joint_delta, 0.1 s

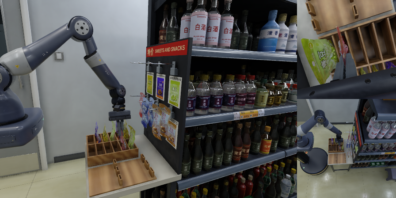R joints -10 62 83 -25 41 -60, 536 20 832, 2 -28 -96, -100 0 -1, 2. Torso joints 583. Camera 370 -758 1203, 37 90 -22, 93 -37 3

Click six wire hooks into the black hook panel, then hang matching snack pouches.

R499460537478473526498
